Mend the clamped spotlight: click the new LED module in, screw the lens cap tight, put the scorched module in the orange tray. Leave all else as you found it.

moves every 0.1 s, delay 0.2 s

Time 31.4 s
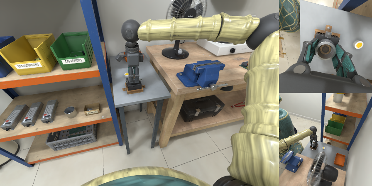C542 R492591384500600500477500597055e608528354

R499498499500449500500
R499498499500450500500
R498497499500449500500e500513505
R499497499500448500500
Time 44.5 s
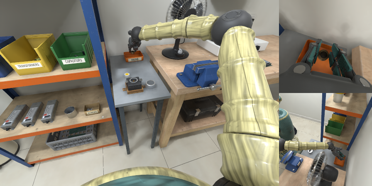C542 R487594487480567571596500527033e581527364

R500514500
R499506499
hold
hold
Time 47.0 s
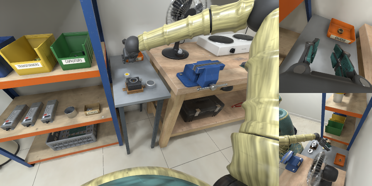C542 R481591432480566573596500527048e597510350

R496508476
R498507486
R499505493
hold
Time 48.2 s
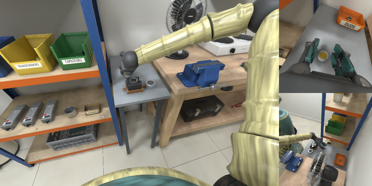C542 R479602418480566572596500527048e597512352

hold
hold
R500499499500500500460
R500499499500500500460
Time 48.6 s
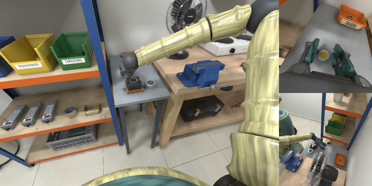C542 R479602418480566572596500527048e596513352

R500499500500500500460
R500500500500500500490
R500499500500500500490
R500492499500500500490
R501483496e506495494
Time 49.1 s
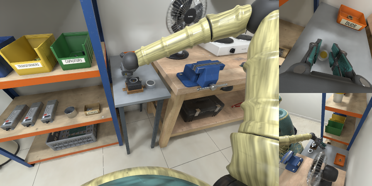C542 R479602418480566572596500527034e597513352

R505477486500498500500
R510474475500496500500
R514473466500496500500
R515476461500496500500
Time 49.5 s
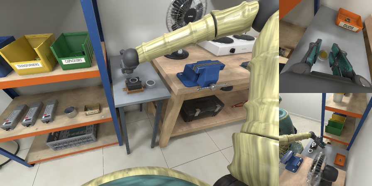C542 R481594413478566572596500529034e603509346

R515480461500495499500
R515482462499495499500
R512487466499496500500
R510493472
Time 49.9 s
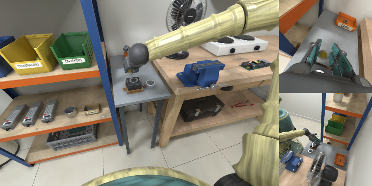C542 R487585399474566571594500535034e612505339

R506499483500499500500
R503503491
R501503496
hold
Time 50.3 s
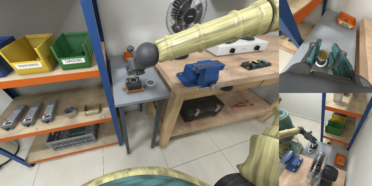C542 R491582387471566570592500539034e621504332

hold
hold
R501506498
R501510496
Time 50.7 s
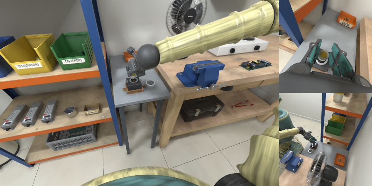C542 R492582386471566569592500539034e621504332

R501510497
R500508499
R500506500
R500506500
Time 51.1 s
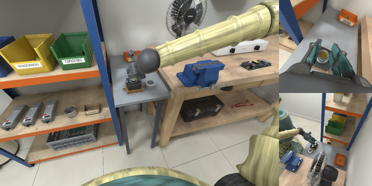C542 R492586385471566570592500539034e621506333

R500506500
R499506500
R499508500
R499510500
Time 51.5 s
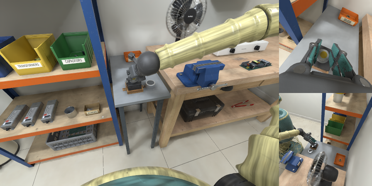C542 R492588385471565570592500539034e620507335

hold
hold
R499507500
R499504500
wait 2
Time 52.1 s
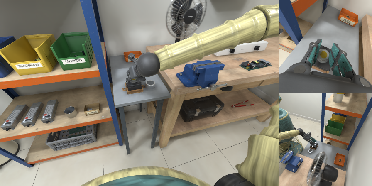C542 R492588385471565570592500538034e620507335

R499501500
R499499500
R499499500499499500500
hold
hold
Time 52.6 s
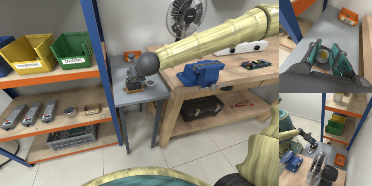C542 R492588385471566570592500539034e620507334

R499499500500500500540
hold
hold
hold
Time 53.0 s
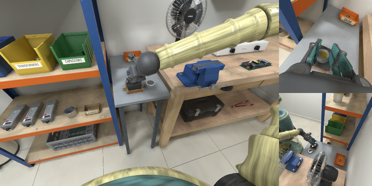C542 R492588385471566569592500539035e620507334

hold
hold
R500499500
R500492500
R501486500499499498500
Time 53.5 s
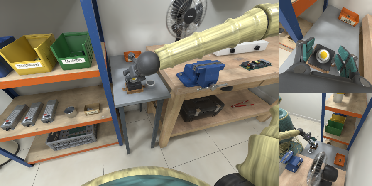C542 R492588385471566569592500539074e620507334

R505486500497496493500
R510491501494492488500
R516497502491487483500e508492487
R520502504489482480500
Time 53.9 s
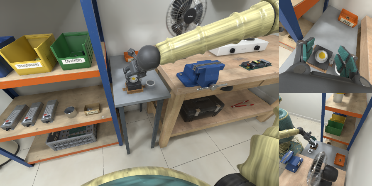C542 R494583385473570566590495543074e622502329

R522505504487480480500
R522506504486480480500
R522507503486479481500
R521509503485478483500e502513510
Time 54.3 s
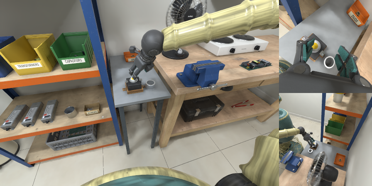C542 R503584387480587546571481568074e624502327

R521511504484477485500
R520512504484476486500
R518514503484477488500
R514516502485480490500
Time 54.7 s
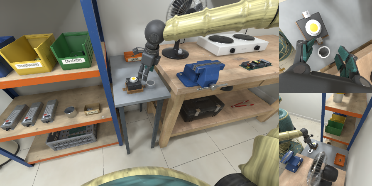C542 R512588388491598519538485591074e625508331

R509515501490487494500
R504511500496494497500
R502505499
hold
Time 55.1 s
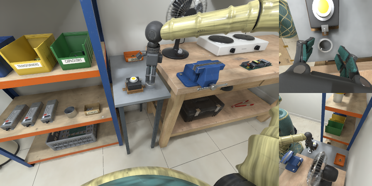C542 R517594389499600500513500599074e623512336

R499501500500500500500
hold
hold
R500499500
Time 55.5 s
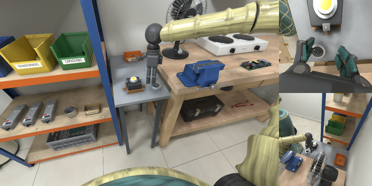C542 R518595389500600500512500599074e622512336

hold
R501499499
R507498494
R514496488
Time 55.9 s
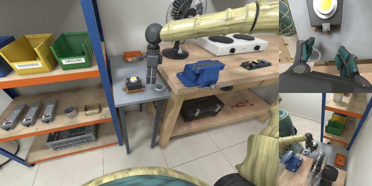C542 R518595389500600500512500599074e623512336

R520497483
R523500481
R519502484
R512502490
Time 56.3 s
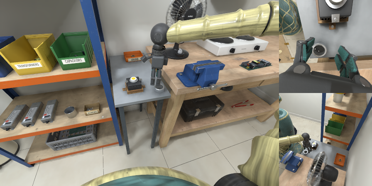C542 R526594382500600500512500599074e632514330

R505502495
hold
hold
hold
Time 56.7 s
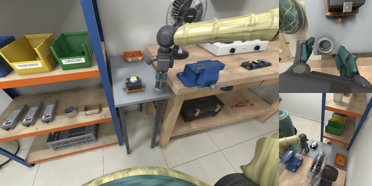C542 R529595379500600500512500599074e635516327

R499507500
R499515500
R500519500
R500519499
R500515499
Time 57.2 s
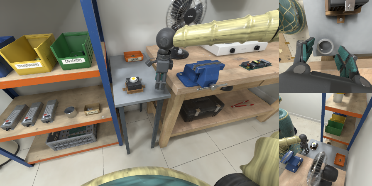C542 R529599379500600500512500599074e635517329

R500510500
hold
R499501500
hold
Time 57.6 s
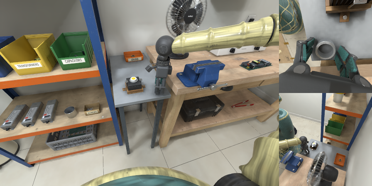C542 R529605379500600500512500599074e635518330

hold
R500500500500500500460
R500500499500500500460
R500500499500500500460
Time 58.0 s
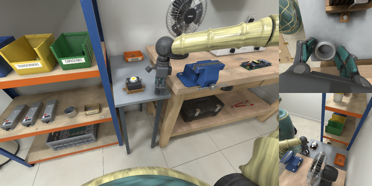C542 R529605379500600500512500599073e635518330

R499499500500500500460
R499498500500500500490
R499490500500498500490
R499481500500494500490
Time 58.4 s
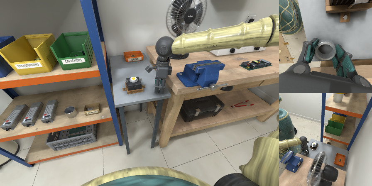C542 R529605379500600500512500599055e635518330

R495473500500483500500
R490470501500472500500
R483473502500467499500
R477477503500466499500
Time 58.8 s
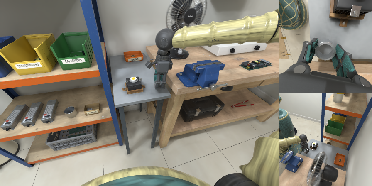C542 R528596380499600500493500600055e635517329

R473482503500466500500
R470486503500466500500
R469490504500465500500
R467493504500465500500
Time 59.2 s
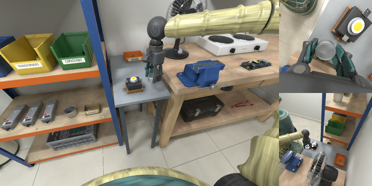C542 R516586381500600500439500579055e625513335

R467495504500466500500
R468497504500467500500
R469498504500469501500
R471500504500474501500
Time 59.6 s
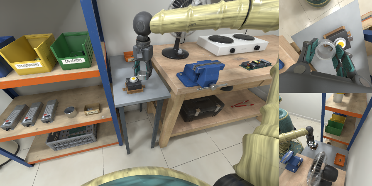C542 R502584383501600500407501537055e614513343

R480502502500485500500
R489504501500494500500
R495503500
hold
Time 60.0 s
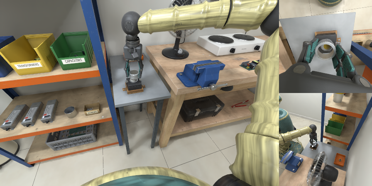C542 R493585384500600500401500512055e606514348

hold
hold
R500504500
R500509501
R500511501
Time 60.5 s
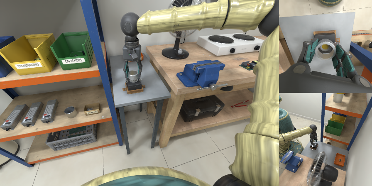C542 R492585384500600500401500512055e606514349

R500509500
R500507500
R500506500
R500504500
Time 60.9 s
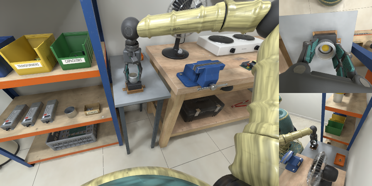C542 R492590384500600500401500512055e606516349

R499502500
hold
hold
R500502500500522500500
R500503500500545500500e497489496
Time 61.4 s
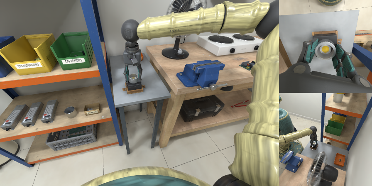C542 R492591384500600500401500512055e606516350

R500503500500552500500
R499503500500553500500
R499503501500553500500
R499503501500554500500
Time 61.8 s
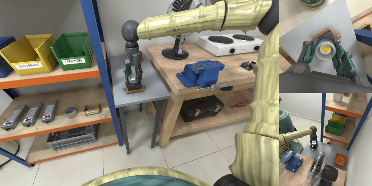C542 R492591385500600500427500568055e604510347

R500503501501553500500
R500503501501553500500
R500503501500553500500
R499503501501553500500
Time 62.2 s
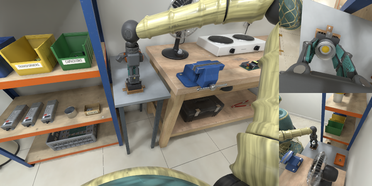C542 R492591385500600500499500600055e600501343

R499503501501552500500
R500503501500553500500
R500503501500553499500e479474483
R500503501500554499500
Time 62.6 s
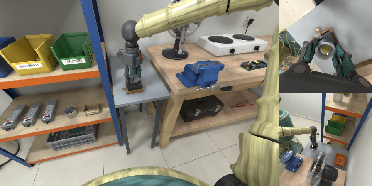C542 R492591384500600500564500577055e596494339

R500503501500553499500
R500503501500553499500
R500503501500553499500
R500503501500554499500e466473479
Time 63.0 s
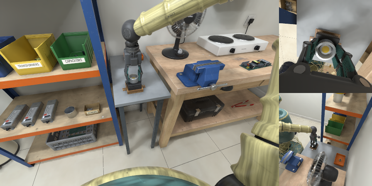C542 R492591384499600500600501508055e587483331

R500504501501553499500
R501504501501554499500
R501504501500553499500
R501504501500553499500
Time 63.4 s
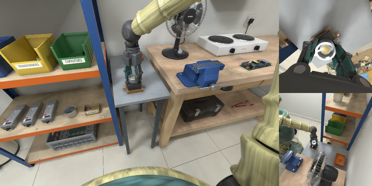C542 R492591385499600500567500426055e571469320

R501504501500554499500e452481476
R501504501500553499500e451484476
R501504501500552498500e464491484
R501504501500550499500e482497493
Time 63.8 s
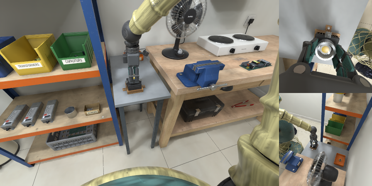C542 R492591385499600500494500400055e553462310

R501504501500531499500e493500499
R501504501500511499500
hold
hold
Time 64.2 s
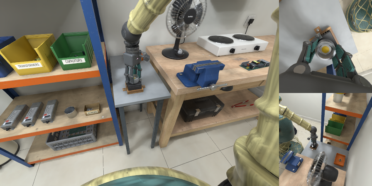C542 R492591385499600500441500419055e549461307

R500500500500500500500
hold
hold
hold
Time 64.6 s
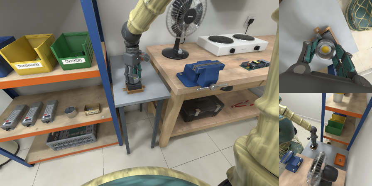C542 R492591384499600500440500420055e549461307

R500500500500500500514
hold
hold
hold
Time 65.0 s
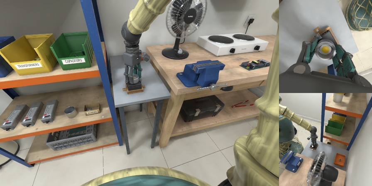C542 R492591384499600500440500420069e549461307

R500501500500494500500
R500502500500474499500
R501503500500455499500
R501501500500448500500
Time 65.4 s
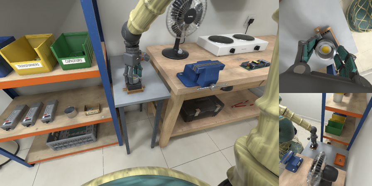C542 R492591384500600500456500410069e553462310

R500500500499447500500
R499499500500447500500
R499500500500446500500
R500500499499447500500e533524522
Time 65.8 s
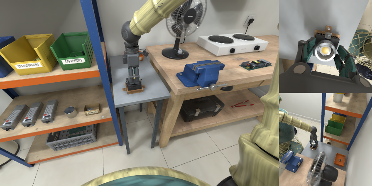C542 R492592384500600500534500406069e571470320

R500500500499447500500
R499500500500447500500
R500500500500447500500
R500500499499447500500
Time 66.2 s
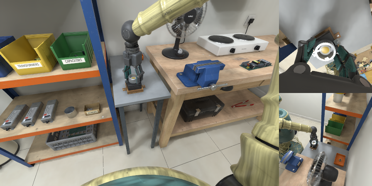C542 R492591384500600500592500461069e585481330

R499500500499448500500
R499500500500448500500
R500500500500447500500
R500500500500447500500
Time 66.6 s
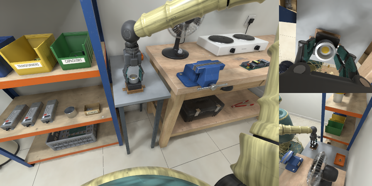C542 R492591384500600500595500531069e593490336

R499500500499447500500
R499500499499447500500
R500500499500447500500
R500500500500447500500
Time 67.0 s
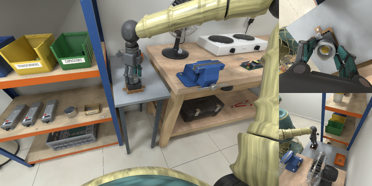C542 R492591384500600500543500590069e599501342

R499500500500446500500
R499500500500447500500
R500499500500447500500
R500500499500449499500
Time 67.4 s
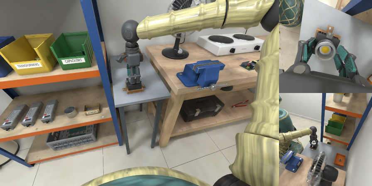C542 R492591384500600501453499588069e605512348

R500500500500449499500
R499500500499450500500
R500500500499450500500
R500500500500449500500
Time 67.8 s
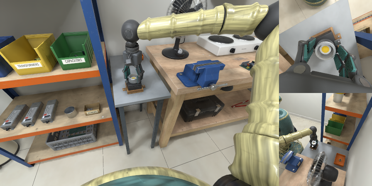C542 R492591384500600500405500530069e607519351

R499499499501450500500
R499499499500450500500
R500500500500450499500
R500501500500449499500
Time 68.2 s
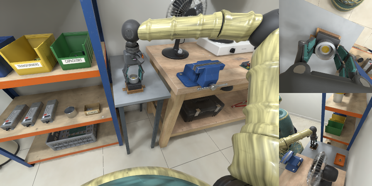C542 R492591384499600500407499463069e608524353

R499500500500450500500
R500499500500465500500
R500500500500486500500
hold
